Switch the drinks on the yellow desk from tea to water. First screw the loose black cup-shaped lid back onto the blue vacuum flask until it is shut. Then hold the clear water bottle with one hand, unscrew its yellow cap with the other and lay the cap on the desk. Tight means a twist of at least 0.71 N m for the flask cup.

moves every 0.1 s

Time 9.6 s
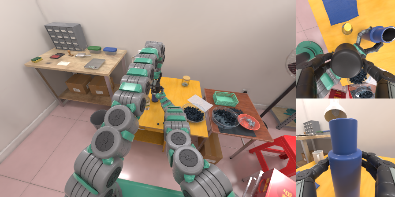C544 R518691477466501594594500534065t500458645i512540646m488540647e538647366 L515652438500600500550500587064t500543645i512461646m488462646e497570379

R507492472501500500500
R507495464
R507495461e518477486
R503496458e519480485
R497497458e517483484
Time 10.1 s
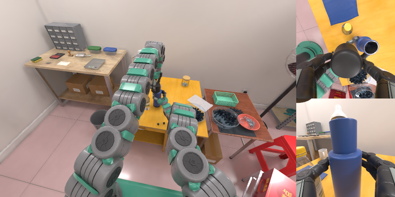C544 R521689456466501594594500534065t500458645i512540646m488540647e544635359 L515652438500600500550500587064t500543645i512461646m488462646e497570379

R491498459
R488497462
R488498467
R489501472e508498492
R494503482e506502497
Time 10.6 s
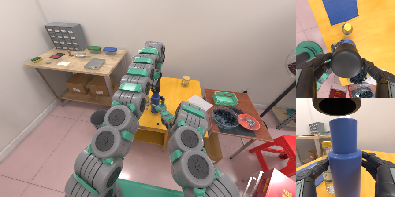C545 R514694442467500594594500533065t500458645i512540646m488540647e547635353 L513656440500600500550500586064t500543645i512461646m488462646e495574381

R496506489e502506499
R500504496e500505500
Re501502501
hold
hold
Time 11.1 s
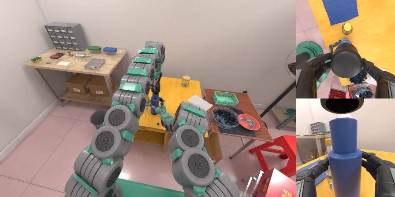C544 R515692437466500594594500534065t500458645i512540646m488540647e550633351 L515652438500600500550500587064t500543645i512461646m488462646e497570379

L500508499
L500518498
L500525498
L500527499
L500527500
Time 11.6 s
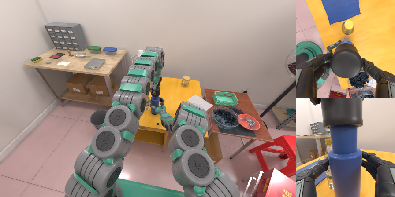C544 R515692437466500594594500534065t500458645i512540646m488540647e550633351 L515662438500600500550500587064t500543645i512461646m488462646e497574380

L500527500
L499524499
L499518499500502500500
R500500500500499500500 L500509500501514500500
R500500500500498500500 L500503501501528500500
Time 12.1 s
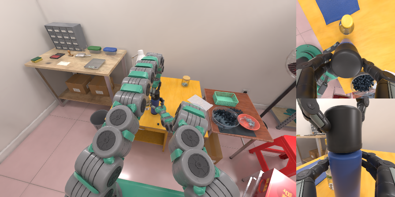C544 R515692437466500594594500534065t500458645i512540646m488540647e550633351 L515671438500600500556500583064t500543645i512461646m488463646e497579381

R500500500500496500500 L499502500500543500500
R500500499500496500500 L499502500499553500500
R501500499500495500500 L499502500499557500500
R501500500500495500500 L499502500500558500500
R500500500500495500500 L499502500500558500500
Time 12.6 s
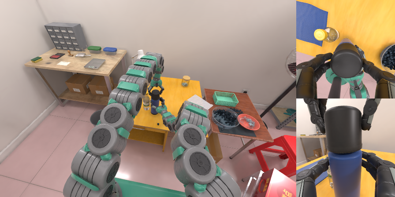C544 R515692437459500591591500541065t500458645i512540646m488540647e554633352 L514671438500600501600500498064t500543645i512461646m488463646e496578382

R500500499500495500500 L499502500500558500500
R500500499500495500500 L500502500499558500500
R500500499500495500500 L499502500499558500500
R501500499500495500500 L500502500499559500500
R500500500499495500500 L500502500500559500500
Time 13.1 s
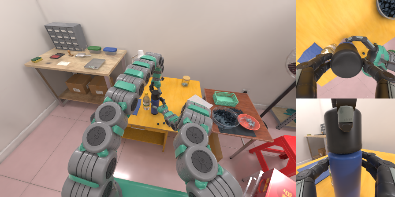C545 R513696439452500588588499548065t500458645i512540646m488540646e556637356 L512676440499600500550501414064t500543645i512461646m488463646e492583385

R500500500499495500500 L500502500499558499500
R500500500500495500500 L500502500499558500500
R500500500500495501500 L500502500499558500500
R501500500500495501500 L501502500499559500500
R501500500500495500500 L500502500499559500500
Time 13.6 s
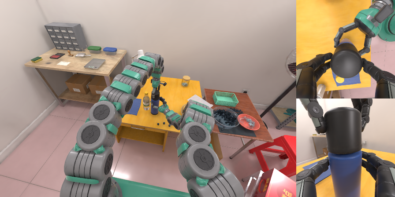C545 R513696439445500583583500555065t500458645i512540646m488540646e560638357 L512676441500600501452500412064t500543645i512461646m488463646e489585386

R501500501500495500500 L500502499499558500500
R501500501500495500500 L500502499499558500500e488514502
R501500500500495500500 L500502499499558500500e486518503
R501500500500495500500 L500502499499559500500
R501500500500495500500 L500502499499559500500
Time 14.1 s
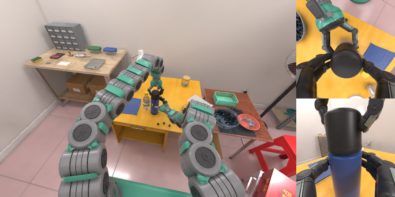C544 R515692437438500579579500562065t500458645i512540646m488540647e565634357 L515672438500600500401500485064t500543645i512461646m488463646e486587384

R502500500500496500500 L500502499500558500500
R502500500500496500500 L500502499500558500500
R501500500500495500500 L500502499500558500500
R501500500500495500500 L500502499499558500500
R501500500500495500500 L499502499500554500500
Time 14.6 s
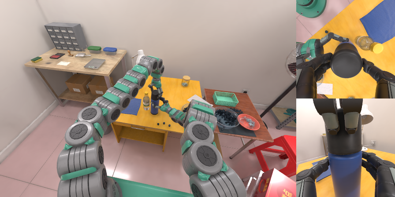C544 R515692437432500573573500568065t500458645i512540646m488540647e568634359 L515672438500600500443500582064t500543645i512461646m488463646e481598385

R501500500500496500500 L499502499500548501500
R501500500500497500500 L499502499500542501500e503490500
R501500500500497500500 L500502500500536500500e506478499
R501500500500497500500 L499502499500529500500e504484499
R500500499500497500500 L499502499500524500500e500498500
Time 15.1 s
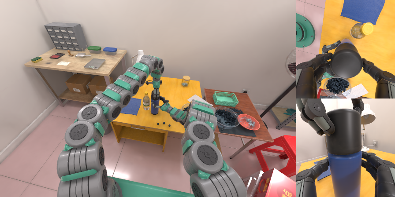C544 R516692438430500571571500570065t500458645i512539646m488540646e569635360 L515672438500600500502500600064t500543645i512461646m488463646e483593385

R500500499 L499502499500516500500
hold
hold
L500502500t500474495i500522496m500521495
Lt500491499i500508499m500507499
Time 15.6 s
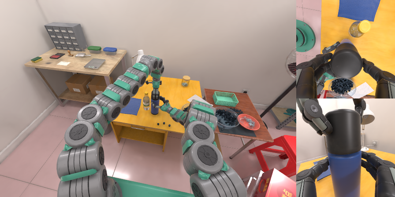C545 R514696440430500572572500570065t500458645i512539646m488540646e567639362 L513676440500600500509500600064t500543645i512461646m488463646e480598387

Lt500501500i500499500m500499500
Lt500501500i500499500m500499500
Lt500501500i500499500m500498500
Lt500502500i500499500m500498500
Lt500505500i500494500m500493500
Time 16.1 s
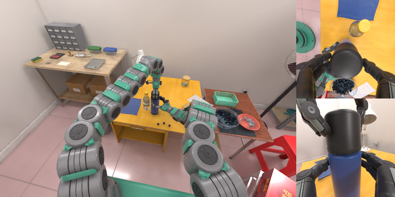C545 R514696439429500570570500571065t500458645i512539646m488540646e568639362 L513677440500600500512500599070t500546645i512458646m488460646e480598387

R500500500 Lt500509500i500490500m500487500
Lt500505500i500492500m500490500
Lt500501500m500495500
Li500499500
hold
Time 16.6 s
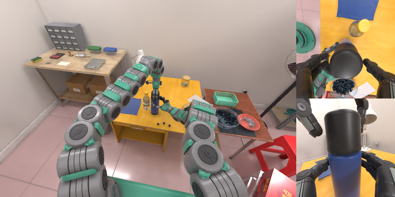C545 R514696439428500569569500572065t500458645i512540646m488540646e568639362 L513677440500600500513500599085t500552645i512449646m488449646e480599387

hold
hold
L500498500
L500489500
R500499501 L500479500e504480498
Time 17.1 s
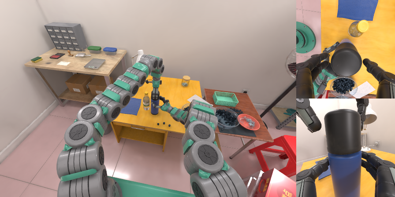C544 R516692437428500569569500572065t500458645i512540646m488540646e570635361 L515670438500600500512500599085t500552645i512449646m488449646e482593384

R500494506500502500500 L500471500e506469497
R500489514500504500500 L500465499e505471497
R501489527500508500500 L500466500e502479498
R501493537500512500500 L500471500500499500500e505480498
R501497544501515500500 L500482500500496501500e508479497
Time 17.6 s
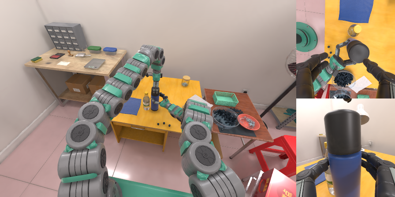C545 R514694449435501576576500565065t500458645i512540646m488540646e562638364 L513660440500600500512500599085t500552645i512449646m488449646e482584385

R502497548501516500500 L500492500500492501500e508484498
R503498549500516500500 L500500500499489500500
R503498548500516500500 L500501500500489500500
R502498544501516500500 L500500500500489500500
R501499537501514500500 L500500500500489500500
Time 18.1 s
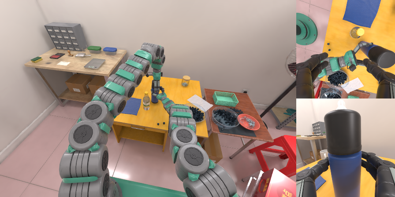C544 R518690474459500591591500541065t500458645i512540646m488540646e545642366 L515653438500600500492500600085t500552645i512449646m488449646e487575382

R501504525500510500500 L500500500500489500500
R501505516500506500500 L501500499500490500500
R501506506
L499500500500498500500
R501499500500501500500
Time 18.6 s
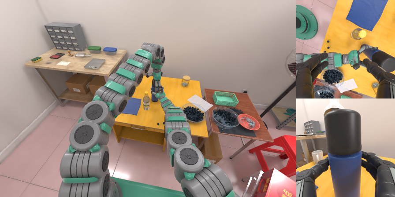C544 R518692480465500594594500535065t500458645i512540646m488540646e538649367 L515654438500600500481500598085t500552645i512449646m488449646e487574382

hold
R500501500t500527494i500479497m500479497 Lt500497500i500504500m500503500
Rt500509499i500493500m500493500 Lt500491500i500510500m500509500
Rt500499500i500501500m500501500 Lt500488500i500513500m500513500
Rt500499500 Li500513500m500513500
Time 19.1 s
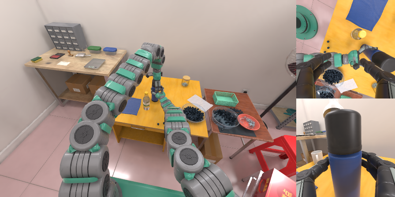C544 R518692480466500594594500534069t500456645i512542647m488542647e538650367 L515654438500600500481500598066t500542645i512460646m488459646e487574382

Rt500498500i500501500m500501500 Lt500494500i500505500m500511500
Rt500498500i500501500m500501500 Li500505500m500505500
Rt500494500i500505500m500505500 Lt500496500i500504500m500503500
Rt500491500i500510500m500510500 Lt500495500
R500500500t500493500 Lt500499500i500500501
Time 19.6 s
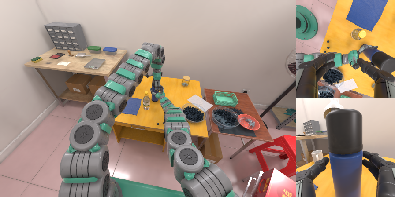C544 R518692480466500594594500534084t500449645i512550647m488550647e538650367 L515654438500600500481500598052t500535645i512467646m488467646e487574382

Ri500505500m500505500 Lt500494499i500505499m500506499
Ri500501500m500501500 Lt500498500i500501500m500501500
Lt500494500i500504500m500504500
Lt500501501i500499501m500498501
hold
R501500498
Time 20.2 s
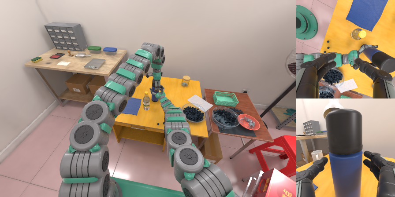C544 R518692480466500594594500534088t500447645i512552647m488552647e538650367 L515654438500600500481500598047t500533645i512469647m488469647e487574382

R506500487 Li500499500m500499500
R511500473
R513500462 L496504502500502500500
R514503454 L491509504500504500500
R508504450e521481483 L487513505500506500500
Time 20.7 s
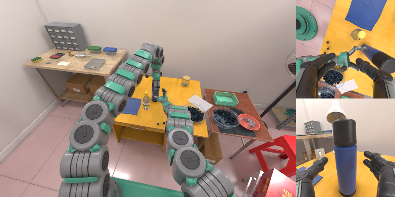C544 R523692465466500594594500534088t500447645i512552647m488552647e543641362 L513655439500600500484500599049t500533646i512468647m488468647e486575383

R502509448 L486514505500507500500
R494510449 L485515506500508500500
R487515450 L485516507500508500500
R479517456 L485516507501508500500
R472520464 L486515506501507500500
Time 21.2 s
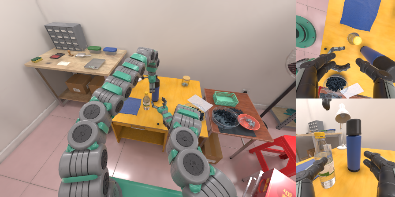C545 R517703441467501594594500533088t500447645i512552647m488552647e545643354 L504667444500600500498500600049t500533646i512468647m488468647e478585387

R466520479 L487513506500506500500
R462520492 L489511505500505500500
R464516499 L491509504500504500500
R472513501 L493506503500504500500
R484507502 L496504501
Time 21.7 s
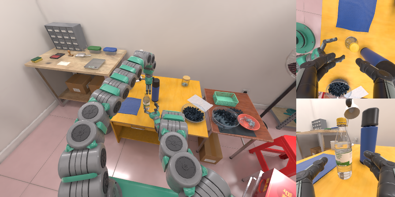C545 R500712436466500594594500534088t500447645i512552647m488552647e527651352 L498673446500600499507501600049t500533646i512468647m488468647e474590390

hold
hold
hold
R496500513t500506500i500495500m500495500 L498500504
R491500525 L495500508500499500500
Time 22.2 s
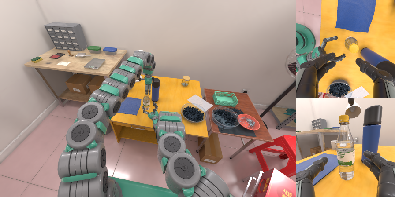C545 R499712437466500594594500534088t500447645i512552647m488552647e524652352 L498673446500600500508500600049t500533646i512468647m488468647e474590390

R489500528i500495500m500495500 L493500510
R492502525i500495500m500495500 L493500510501499500500
R493501521i500495500m500495500 L494501509500499500500
R495501516t500501500i500495500m500495500 L494501508500499500500
R497500509t500503500i500495500m500495500 L495500507500499500500
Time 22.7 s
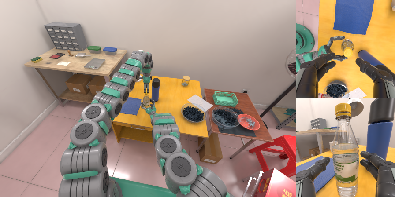C544 R496708449466500594594500534074t500453645i512543647m488544647e519652353 L496669449500600500506500600049t500533646i512468647m488468647e474592391

Rt500504500i500495500m500495500 L495499506
Rt500504500i500495500m500495500 L497501503500499500500
Rt500505500i500495500m500495500
Rt500505500i500495500m500495500
Rt500505500i500499500m500495500
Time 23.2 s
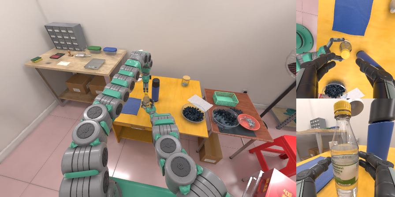C544 R496708449466500594594500534061t500459645i512537647m488537647e519652354 L495669451500600500504500600049t500533646i512468647m488468647e473593392

Rt500501500m500499500
Rt500512498i500490498m500491498
Rt500525495i500480496m500481496
Rt500534490i500474493m500474493
Rt500532490i500475494m500475494
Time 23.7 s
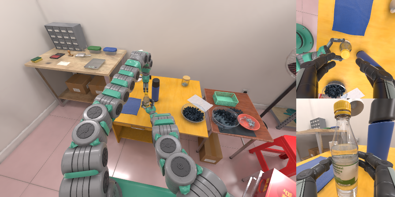C544 R495708449466500594594500534055t500462645i512535646m488535646e519652354 L495669451500600500504500600049t500533646i512468647m488468647e473593392

Rt500533489i500473493m500473493
L500502500t500497500i500503500m500503500
L501513499t500495500i500505500m500505500
L502524499t500495500i500505500m500505500
L501527499t500495500i500506500m500506500
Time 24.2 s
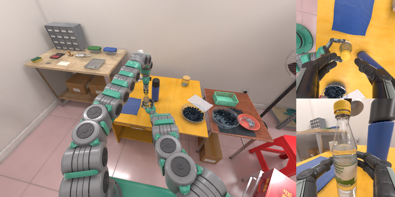C544 R495708449466500594594500534049t500465644i512532646m488531646e519652354 L495674451500600500504500600041t500529646i512471647m488472647e474596392

L500523500t500495500i500506500m500506500
L499512500t500495500i500506500m500505500
Lt500495500i500506500m500506500
L500499501t500495500i500506500m500506500
Lt500499500i500506500m500506500
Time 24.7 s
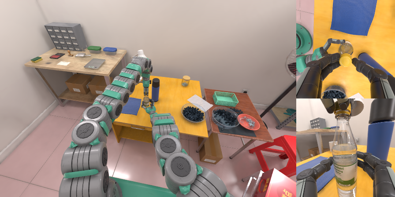C544 R495708449466500594594500534049t500465644i512531646m488531646e519652354 L495680450500600500504500600026t500523646i512479647m488480647e473599392

Li500501500m500506500
Lt500498499i500502499m500501499
Lt500485495i500510496m500508496
Lt500476490i500518493m500515493
Lt500476490i500519493m500517494
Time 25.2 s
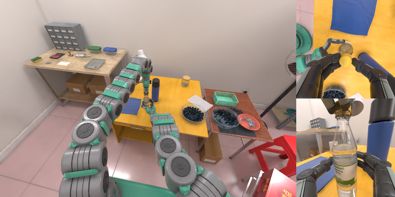C544 R495708449466500594594500534049t500465644i512531646m488531646e519652354 L495680451500600500504500600023t500521645i512481647m488483646e473599392

L500499500m500516494
hold
hold
hold
L500498500
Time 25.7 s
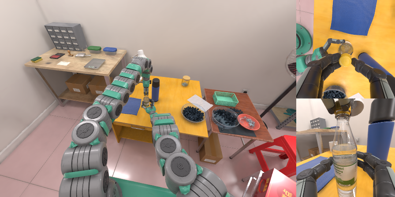C544 R495708449466500594594500534049t500465644i512531646m488531646e519652354 L495680450500600500504500600021t500520645i512481647m488483646e473599392

hold
hold
L502498501500495500500
L504498502500489500500
L506499502500485500500t500477490i500520492m500517493
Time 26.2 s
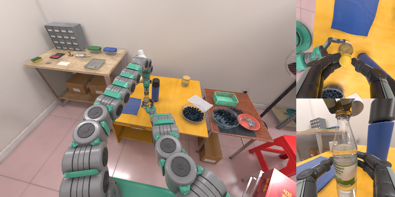C545 R494712452466500594594500534049t500466644i512532646m488532646e517656356 L494684453500600500498500600021t500520645i512481647m488483646e472603395

L506499502500484500500t500474488i500523491m500519492
L505498502500483500500t500471486i500525490m500522491
L504499501500483500500t500470484i500526488m500522490
L503499501501482500500
Rt500528492i500473492m500474492 L503499500501482500500t500470485
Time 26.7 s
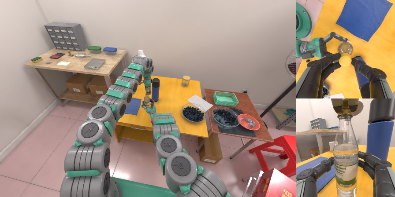C544 R496708450465500594594501535049t500467644i512534647m488533647e520652354 L497680452500600499472501596021t500520645i512481646m488483646e477599393

L501498500500482500500
L500499500500481500500
L498499499500479500500
L497499498500478500500
Rt500526492i500471491m500473492 L496499498500478500500
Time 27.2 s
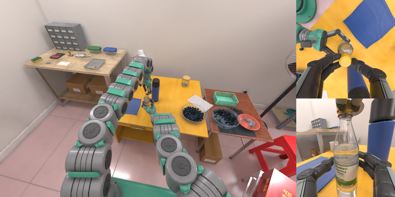C544 R496708450464500593593501536048t500468643i512534647m488533647e520652354 L496680451500600500441500581020t500520645i512482646m488483646e478595393

L495498498500479500500i500524490m500523490
L496498498500485500500
hold
L499499500
hold
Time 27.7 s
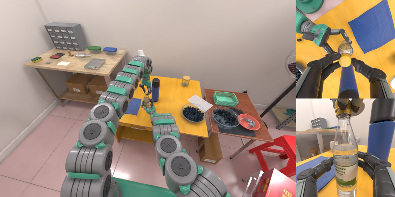C544 R495708449465500594594499535048t500467644i512533647m488532647e520652354 L495680451501600500426501568020t500520645i512481646m488483646e478593392

L500499501500498501500
L502498501500491501500
Rt500528492i500474492 L504498501500484500500
L503499501500481500500
L502499501500481500500
